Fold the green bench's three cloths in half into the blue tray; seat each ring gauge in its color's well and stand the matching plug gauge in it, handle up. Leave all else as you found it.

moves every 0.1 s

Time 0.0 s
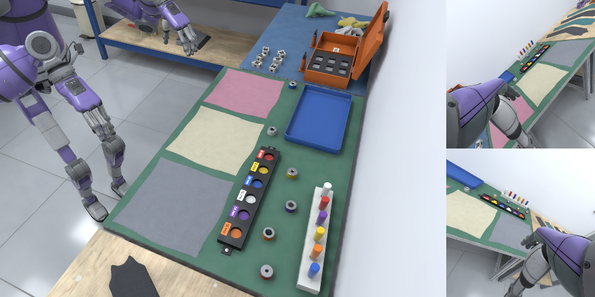C547 R412643407500600500576500435096t515488623i521606624m504606625r487607622e332614383 L459634495500600500424500565096t515512623i521394624m504394625r487393622e422638560

hold
B501501501
B503504502
B506508504
B509512507
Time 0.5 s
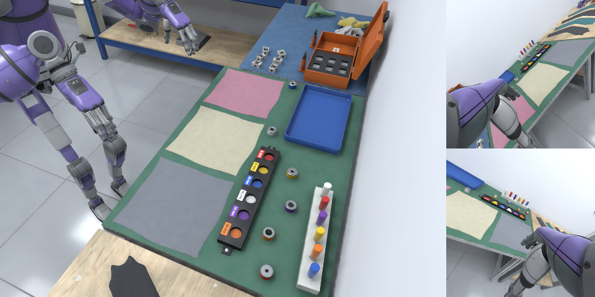C547 R413643408500600500576500435096t515488623i521606624m504606625r487607622e334614383 L460634496500600500424500564096t515512623i521394624m504394625r487393622e423638561

B512517509
B514521511
B517524513
B519527515
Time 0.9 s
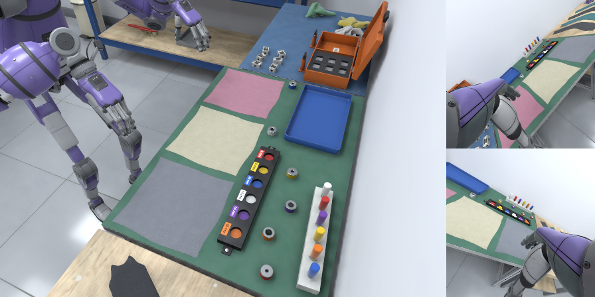C547 R427643413500600500578500438096t515488623i521606624m504606625r487607622e347614386 L470634503500600500422500562096t515512623i521394624m504394625r487393622e431638566

B521530517
B523533518
B525535519
B526537520
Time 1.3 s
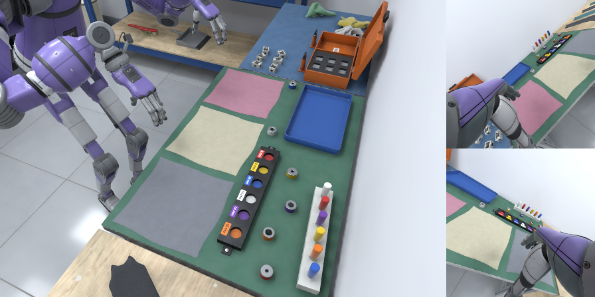C547 R447643423500600500582500442096t515488623i521606624m504606625r487607622e370614391 L486634514500600500418500558096t515512623i521394624m504394625r487393622e443638576

B526538520
B527540521
B528540522
B528540522
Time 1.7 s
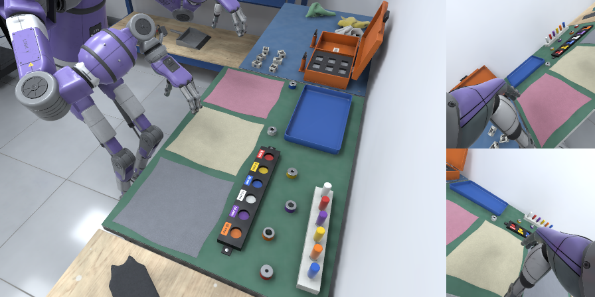C547 R471643435500600500585500447096t515488623i521606624m504606625r487607622e396614399 L504634529500600500415500553096t515512623i521394624m504394625r487393622e458638588

B528540522
B527539521
B526538521
B525536520
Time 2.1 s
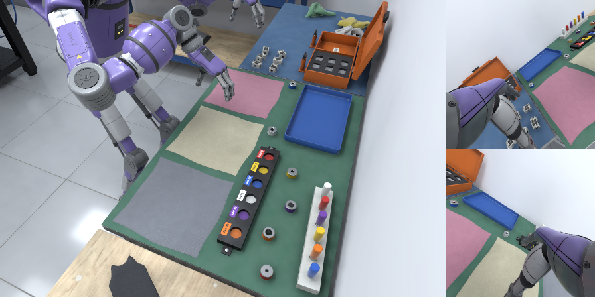C547 R495643449500600500588500453096t515488623i521606624m504606625r487607622e421614408 L522634545500600500412500547096t515512623i521394624m504394625r487393622e471638601

B524535519
B523532517
B521529516
B519527514
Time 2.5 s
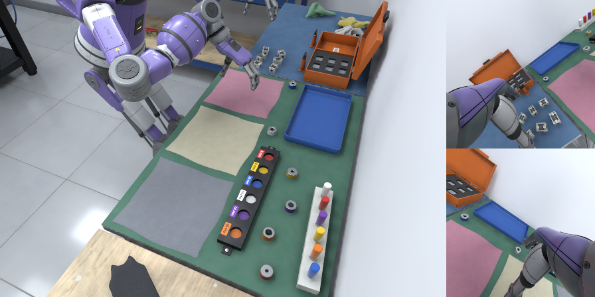C547 R513643462500600500590500457096t515488623i521606624m504606625r487607622e442614417 L535634559500600500409500542096t515512623i521394624m504394625r487393622e482638612

B516523512
B514520511
B511515509
B508511506
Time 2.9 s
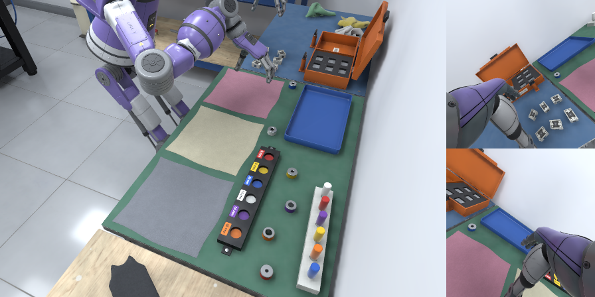C547 R525643471500600500592500460096t515488623i521606624m504606625r487607622e455614424 L544634569500600500408500540096t515512623i521394624m504394625r487393622e489638619

B505507504
hold
hold
hold
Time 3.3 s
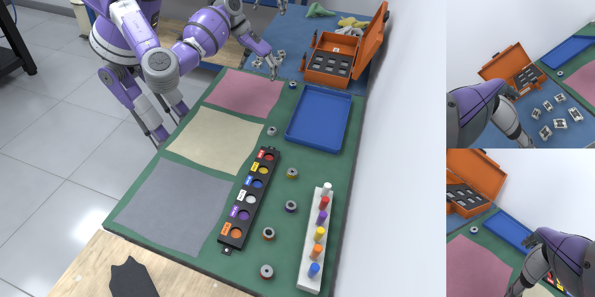C547 R527643473500600500592500461096t515488623i521606624m504606625r487607622e458614425 L545634570500600500408500539096t515512623i521394624m504394625r487393622e490638621

hold
hold
R499501500 L499502497e500498502
R497503500t500502501i500498501m500498500r500498500 L497504491t500498501i500502501m500502500r500502500e500496505
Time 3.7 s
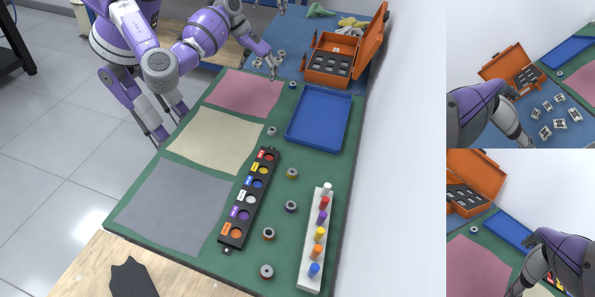C547 R527643472500600500592500461096t515488623i521606624m504606625r487607622e457614425 L545634570500600500408500539096t515512623i521394624m504394625r487393622e490638621

R494506501t500505502i500497501 L495508483t500495502i500503501e501491509
R492509501t500501501i500498501m500498500 L493513476t500499500i500502500m500502500r500502500e504489510
R490512501t500502501i500498501m500497500r500498500 L491517469t500498501i500502501m500503500r500503500e507496500
R489513501t500502500i500497500r500498500 L490518466t500497500i500503500
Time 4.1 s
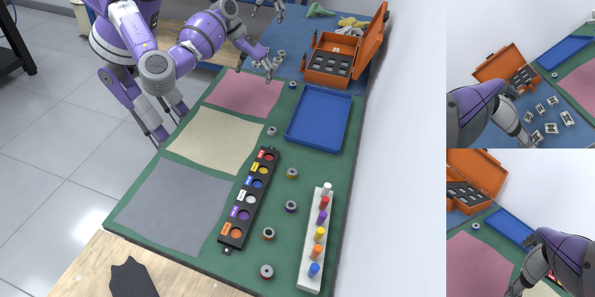C547 R524647473500600500592500461096t515491624i521603625m504604625r488604622e455616424 L542639561500600501408500539096t515510624i521397625m504396625r488396622e492635624

R489513501t500504501i500499500m500499500r500496500 L489518463t500496501i500504501m500501500r500503500
R489514502t500513502i500495501m500497500r500495500 L489518463t500488503i500507502m500502501r500504500
R488514502t500503500i500497500m500495500 L489519463t500497500i500502500m500505500r500504500
R488513501t500508501i500494501m500497500r500496500 L490519464t500494501i500504500m500503500r500505500
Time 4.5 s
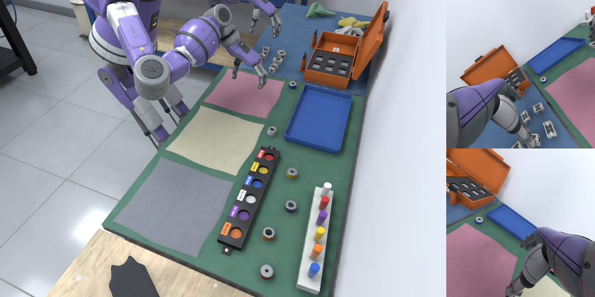C547 R519653474500600500592500461083t515500626i521597626m504600625r488599622e451618424 L538647545500600500408500539083t515500626i521404627m504400626r488401622e495641614

R488513501t500496499i500501499m500498500r500498500 L489519463t500506498i500497499m500500499r500502500
R489514502t500501499i500497499m500495500r500496500 L489519464t500500499i500502499m500504500r500504500
R489514502 L490519467m500505500
R490514501t500503500i500498500m500498500r500495500 L491519471m500505500r500505500
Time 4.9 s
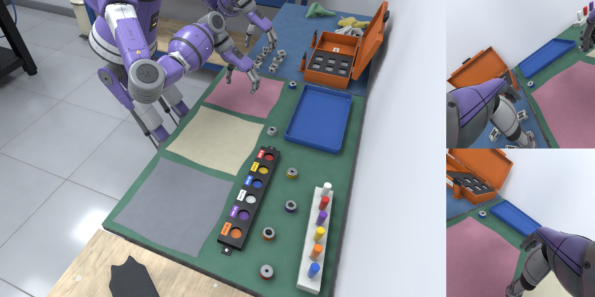C547 R514658474500600500592500461079t515500625i521594625m504595625r488595622e446621423 L534655530500600500408500539081t515501625i521406625m504404625r488405622e495647601

R493516500t500517500i500490501m500494500 L493520478t500497500i500504500m500505500
R495516501t500504500i500494500m500495500r500496500 L495521484t500496500i500506500m500505500r500505500
R496517501m500495500r500497500 L497521489m500505500
R497517500t500502500i500498500m500497500r500496500e495503500 L497521492t500497500i500504500m500505500r500504500
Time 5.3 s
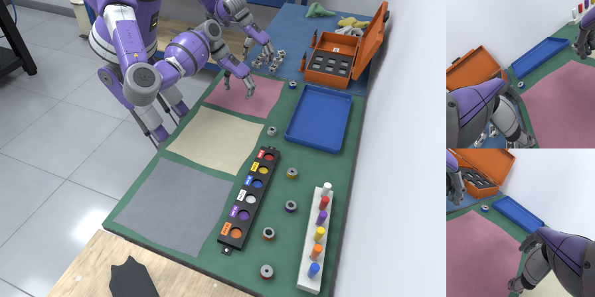C547 R511665475500600500592500461066t515507625i521587625m504589625r488590622e443624424 L531664522500600500408500539071t515497625i521411625m504410625r488411621e492650597

R498517500t500500499i500499500r500498500 L497520495t500497500
R499513499t500503500i500497500r500497500 L498517496t500497500i500502500m500503500r500502500
R499510500t500510500i500493500m500496500 L499512497t500497500
R500506500t500499500i501500500m500498500 L499507498i500503500
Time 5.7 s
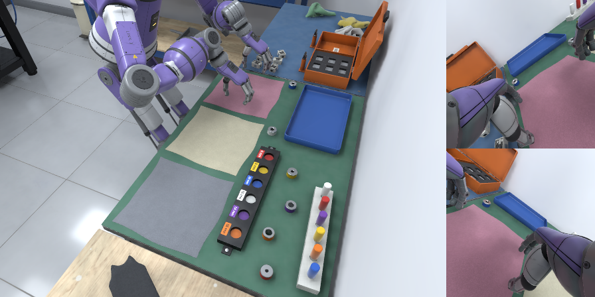C547 R511671474500600500592500461058t515511625i521583625m504587625r488587622e441625424 L530671521500600500408500539065t515494625i521414625m504414625r488413621e489652597

Ri500502500 Lt500490500i500507500m500503500
L500501500t499500500i501500500m499500500
Lt500501500i500498500m500499500
hold
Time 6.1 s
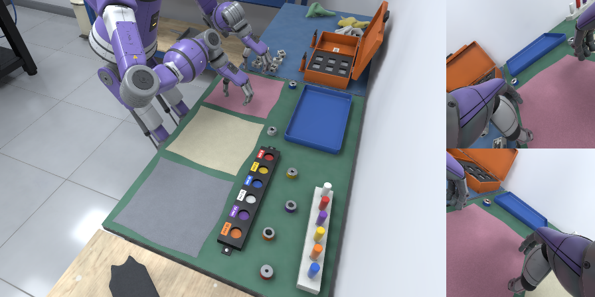C547 R511671474500600500592500461062t515509624i521585625m504585625r488586622e441625424 L530672520500600500408500539061t515491625i521416625m504415625r488413621e488652597

hold
R499502500 L500502500
R499504500 L499504500
R499507500 L499507500
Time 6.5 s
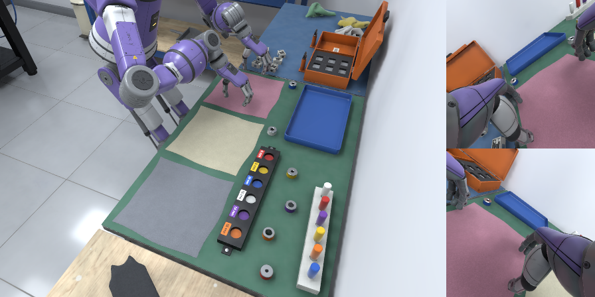C547 R511673474500600500592500461062t515508624i521585625m504585625r488586622e441626424 L530673520500600500408500539062t515492625i521415625m504414625r488413621e488652598

R499509500 L499509500
R499511500 L499511500
R499512500 L499512500
R500511500 L499511500
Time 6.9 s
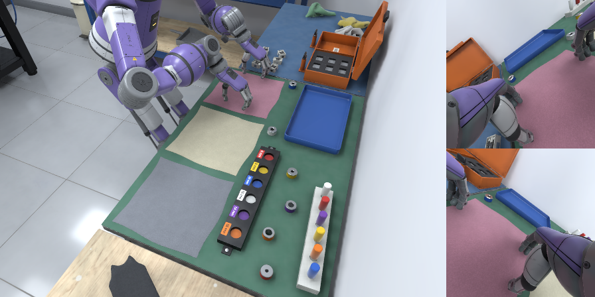C547 R510677474500600500592500461062t515508624i521585625m504585625r488586622e440627425 L530677520500600500408500539062t515492625i521415625m504414625r488413621e486653599

R500508499 L499508500
R500505500 L500505500
R500504500 L500504500
R500503500
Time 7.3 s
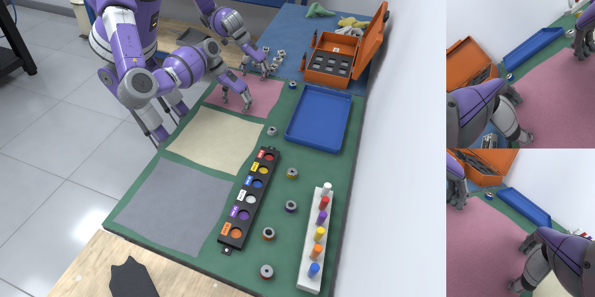C547 R510679474500600500592500461062t515508624i521585625m504585625r488586622e439628425 L530679520500600500408500539063t515492625i521415625m504414625r488413622e485653599

L500501500
hold
hold
R500501500 L500501500
hold
R500502500
Lm500501500
R499502500
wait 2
Rt500504500i500498500m500499500r500495500 L500501500i500501500r500504500
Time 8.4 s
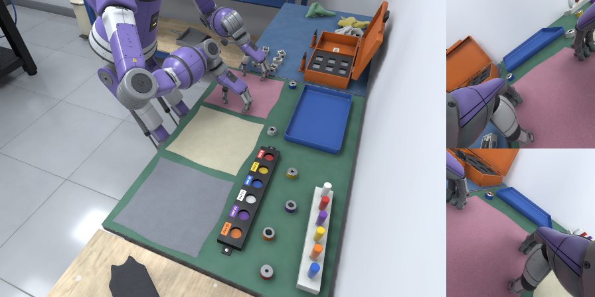C547 R510680474500600500592500461062t515508624i521585625m504585625r488586622e439628425 L530680520500600500408500539063t515492625i521415625m504414625r488413621e485653599

Rt500512500i500494500m500497500r500494500 L500502500t500489499i500507500m500504500r500507500
Rt501524497i500487499m500493499 Lt501474497i500515499m500508500
Rt502535493i500481498m500489499r500497500 Lt503461491i500522497m500513498r500504500
Rt502528494m500489499r500495500 Li500519497m500515498r500507500
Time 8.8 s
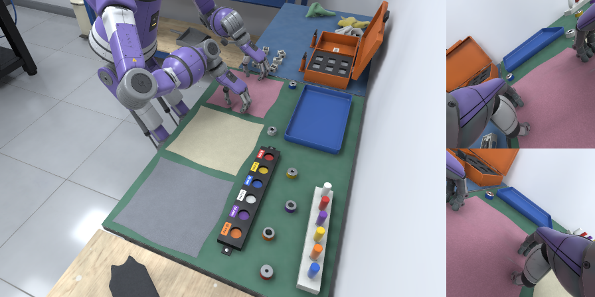C547 R510680474500600500592500461032t516530622i521575625m504579624r488580622e439628425 L530680520500600500408500539029t516469622i521430624m504419625r488420622e485653599

Rt501510498m500491500r500491500 Lt499516502i500492501m500502500r500501500
Rt499496502m500493500r500489500 Lt497530506i500482502m500493502r500496500
Rt499492503i500498500m500497500r500493500 Lt498524505i500487502m500496502r500498500
R500501500t499486503i500506501m500502500r500502500 Lt499510501i500489501m500495502r500498500
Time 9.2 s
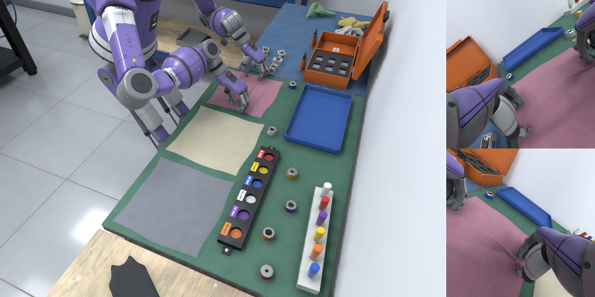C547 R510680474500600500592500461016t516537621i521565624m504571624r488569622e439628425 L529680520500600500408500539043t515482624i521424625m504423625r488420622e485653599

Rt499480503i500512502m500507501r500509500 Lt500506501i500493501m500495502
Rt499481502i500513501m500508501r500510500 Li500492500
Rt499485501i500513501m500508501 Lt500504500m500494501
Rt500488501i500511501m500507501 Lt500502500
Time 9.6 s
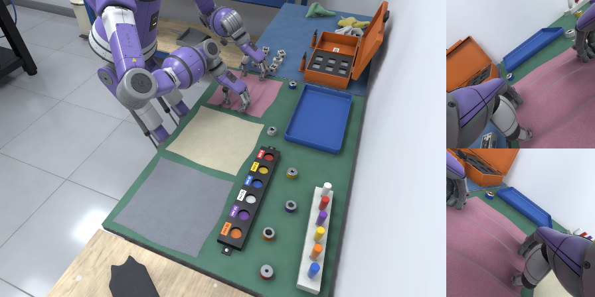C547 R510680475500600500592500461043t515518624i521576625m504577625r488579622e439628425 L529680520500600500408500539052t515487625i521417625m504423625r488420622e485653599

Rt500491501 Li500502500m500493501
Rt500493501i501507500m499505501 Li500504500
Rt500500501i501502500m499502501r500498500 Lt500498500i500505500m500499501r500502500
Rt500510499i500495499m500498500r500495500 Lt500494499i500502500m500501500r500505500
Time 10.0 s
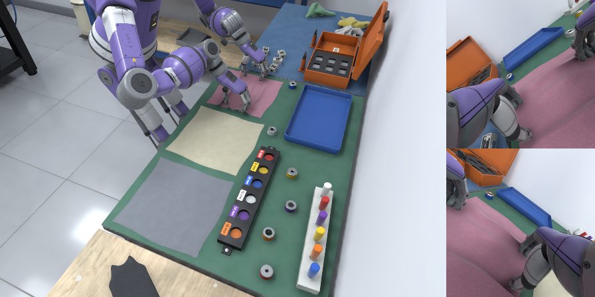C547 R510680475500600500592500461054t515513625i521582625m504581625r488579622e439628425 L529680520500600500408500539051t515487625i521420625m504422625r488420622e485653599

Rt501520497i500487499m500495499 Lt501482497i500508499m500505499r500505500
Rt502532492i499482497m500491498 Lt502472494i500513498m500508498r500504500
Rt503532490i499482496m500488498r500497500 Lt502472492i500517497m500511498r500504500
Rt502517495i500488498r500495500 Lt499512502i500499501m500499501r500499500
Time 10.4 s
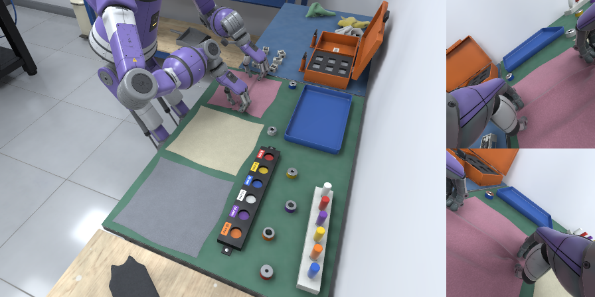C547 R510680474500600500592500461011t517542618i520564623m504573624r488574622e439628425 L530680520500600500408500539016t517461619i521431624m504430623r488426622e485653599

Rt500499502i500497501r500493500 Li500492502
Rt499492505i500502502m500498501 Lt499519505i500491502m500495502r500499500
Rt498485505i500507501m500501501r499500500 Li500493502m500497502r500501500
Rt498480505i500511502m500504502r500505500 Li500494502
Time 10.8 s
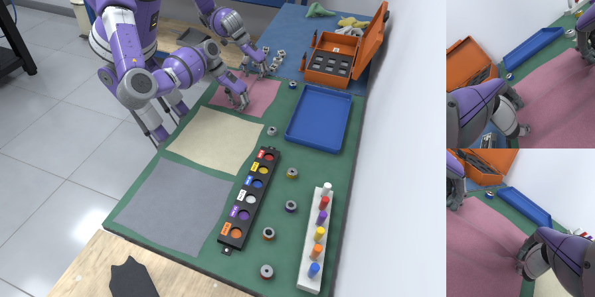C547 R510680474500600500592500461012t516539621i520563624m504569624r488568622e439628425 L529680520500600500408500539037t515479624i521428625m504427625r488425622e485653599

Rt499481504i501511502m500505502r500506500
Rt500486502i501508502m500506502 Lt500501500i501494501m499497501
Rt500488501i501506501m500505501 Li501493500
Rt500490500i500505500
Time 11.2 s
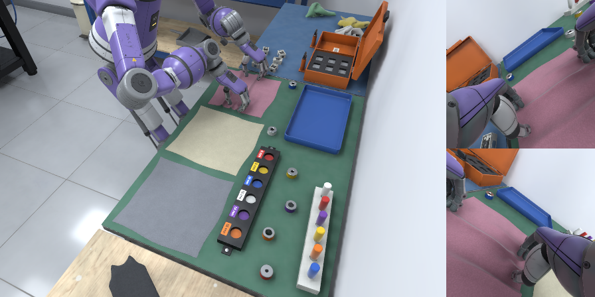C547 R510680474500600500592500461034t515523624i521572625m504573625r488574622e439628425 L529679520500600500408500539038t515480624i521427626m504427625r488425622e485653599

Rt500492500
Rt500494500i500504500 Lm500497501
Rm500503501
Rt500500501i500501500m500501500r500496500 Lt500497500i500502500m500501500r500504500
